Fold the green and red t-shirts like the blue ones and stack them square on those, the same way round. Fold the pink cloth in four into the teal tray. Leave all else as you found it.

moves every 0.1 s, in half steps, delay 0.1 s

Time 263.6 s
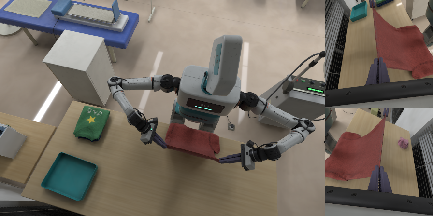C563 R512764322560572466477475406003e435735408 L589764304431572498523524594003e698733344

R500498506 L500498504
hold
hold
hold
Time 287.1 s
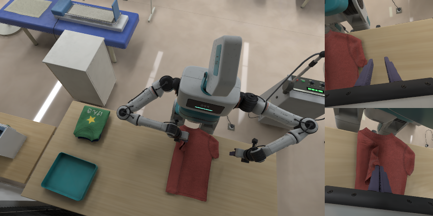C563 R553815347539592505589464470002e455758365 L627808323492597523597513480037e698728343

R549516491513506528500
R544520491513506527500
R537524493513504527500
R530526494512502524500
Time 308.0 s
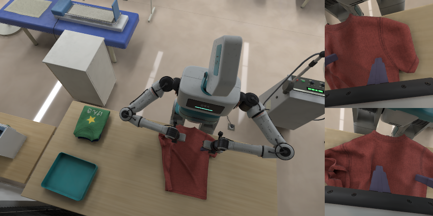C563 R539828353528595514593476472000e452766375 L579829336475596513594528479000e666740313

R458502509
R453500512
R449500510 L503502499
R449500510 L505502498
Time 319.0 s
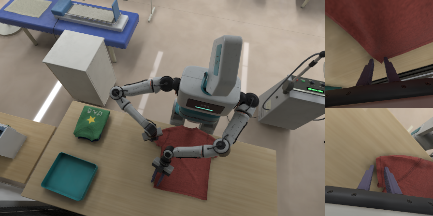C563 R494829353507599508594491533033e437749400 L497827279469575442584493446033e587747318

R502506501 L501506498
R504504501500500500486 L505502498500500500486
R506504502 L506500496
R509504504501500498480 L506500496500500500480
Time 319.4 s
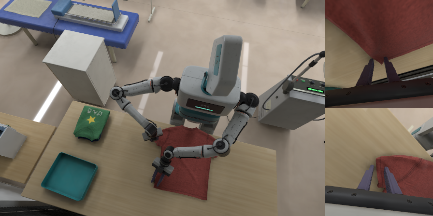C563 R494830353506600507594492533033e438749400 L498828278469575442584493446019e588747318

R511504504 L505502498
R507504503500500500481 L505502498500500500495
R503504503 L506502496
R503504503502500501495 L506502496501500498495
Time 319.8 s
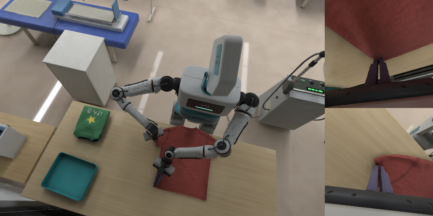C563 R496830353506600507594492533007e438750400 L499828278469575442584493446006e589747317

R505504504 L506502496
R506504502 L504502495
hold
R503504503
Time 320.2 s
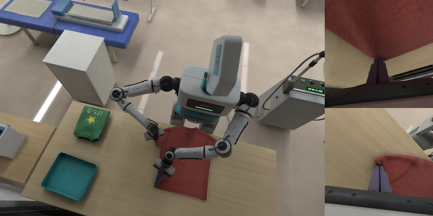C563 R497829354506600508594492533002e438750399 L500828277469575442584493446002e589747317

hold
hold
hold
R502492501503504499500 L503494499502500501500
R504478501503508497500 L503486499
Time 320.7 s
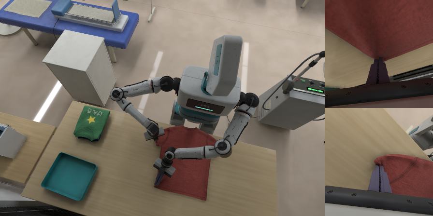C563 R497829354507599508594491532002e438750399 L500828277469575442584493446002e590746316

R504470500505512498500 L501482498504502501500
R507468498505514498500 L503484499
R512466496505516498500 L504486500503504503500
R518466498505516498500 L507484498503504503500
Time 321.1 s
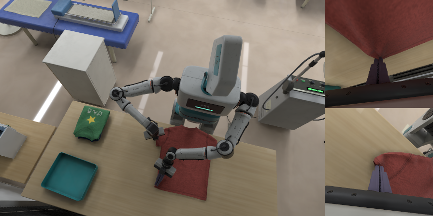C563 R498823354509599510597488523002e438748398 L501824277468576444583495445002e593744314

R525464497505516498500 L510484497504504501500
R530466494506518496500 L512486496504502501500
R537466493506520496500 L514486497506502502500
R544468491506520496500 L519486496506504502500
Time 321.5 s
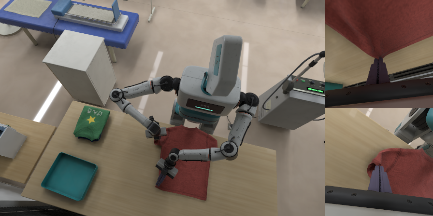C563 R504815353513598513599486509002e439749393 L503821276465577447582498443002e597741311

R550472492505520498500 L523488496506504502500
R556476489505522498500e515504450 L524490494506504502500
R560480489505522498500 L526492495506504502500
R563484486503522499500 L527492496506504502500
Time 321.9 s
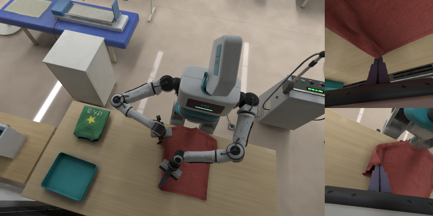C563 R515809351517598514598484493002e443750381 L508818275462579451580502440002e605738308

R567490487503522499500 L528496494504504501500
R567498487503522499500 L528498494506504502500
R567504487502522501500 L527502496506504502500
R565510486501522503500 L527504496506504502500
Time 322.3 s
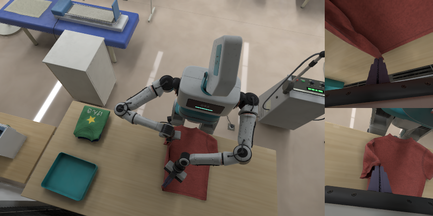C563 R530808348519597513596484477002e451754368 L514818274459580455578505438002e613737306

R563514488501522503500 L526506495506504502500
R558520488499522502500 L524508494506504502500
R551524490499520504500 L521510495505504504500
R546526492500520504500 L520512497503504503500
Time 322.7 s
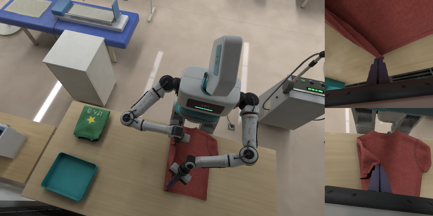C563 R543811345519598511591487461002e461758358 L519819273457581460576509436002e619737304

R539530494500520504500 L517514496504504501500
R533532493500518506500 L514514497504504501500
R526532495500516506500 L511514498506504502500
R520532497502516505500 L509514499
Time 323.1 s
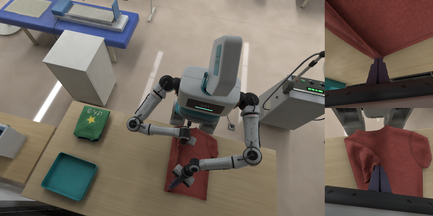C563 R551818344515598509586491449002e469763353 L523822272454581463574512434002e623739304

R514530497502514505500 L507514498504502501500
R510528497500512504500 L504514501504502501500
R505524498500512504500 L503512499504502501500
R502522501501510503500 L501508498502502501500
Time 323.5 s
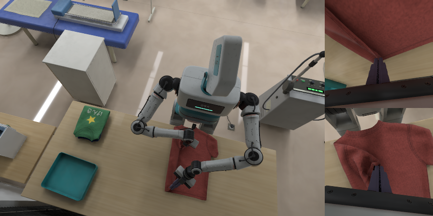C563 R554824343512599509580495440002e473766352 L524825272453581466573515433002e625740304

R500512500499506502500 L500504500
R500504500
R500500500500500500500
hold
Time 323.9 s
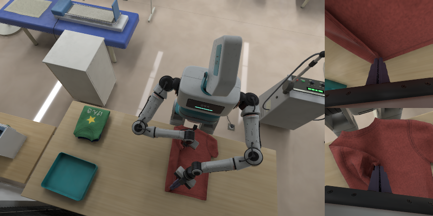C563 R554827343511599508578496437002e473767352 L524826272452581467573515433002e625740304

hold
R505500498 L499500497
R510500497
R515500495 L500500496
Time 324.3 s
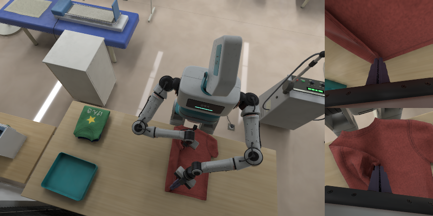C563 R555827343512599508578496437002e474767352 L524826272452582467573515433002e624740304

R517500494 L500500494
R517500494 L500500494
R516500493500500500510 L500500496500500500510
R511502494500500500505 L501500496500500500505
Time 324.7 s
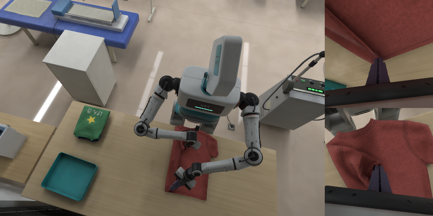C563 R559827342511599509578496438002e478767349 L524826271452582467572515433002e624740304

R508500495500500500511 L502500494500500500512
R508500497 L506498496
R506500496500500500508 L508498497500500500520
R506500496 L510498495
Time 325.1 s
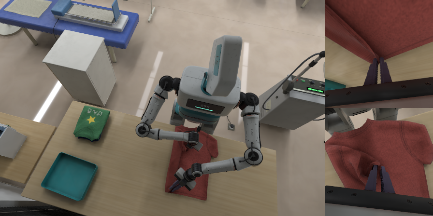C563 R561827341511599509578497438005e480767348 L525825270452582467573515433022e625740304

R509500493 L511498494500498500500
R517498489497498501500 L516500491499496497500
R527498485497496501500 L521500489498492495500
R531500482497496501500 L526500489498490493500
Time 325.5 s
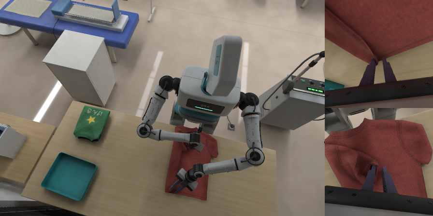C563 R564827339511599508579496438020e484767346 L528825268454582466574514434022e627739304

R531500482497494501500 L530500488498490493500
R523498485497494501500 L537500488498490493500
R511494489496492500500 L543498489500490494503
R501488492494490498500 L551488490504488495500
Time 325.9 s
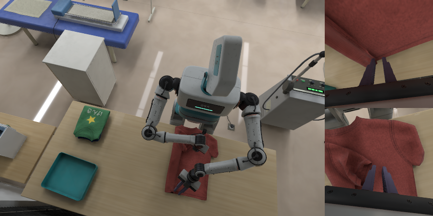C563 R569826335509599507581496442020e489766343 L535825266461584462580510440022e630738304

R496480494493488495500 L559480491506486496505
R489472496493486495500 L569468494508486497500
R482464497493486495500 L577460495508486497500
R475456499493486495500 L586452494508486497500
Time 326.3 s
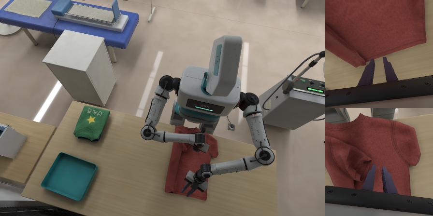C563 R568821334512599503586491450020e485762343 L549820264467586462586510449027e641732304

R470452501493486495500 L589448496508486495503
R473458504494490498500 L575454499506488496500
R477470504496492499500 L556466500505492498500
R489484502 L530484499
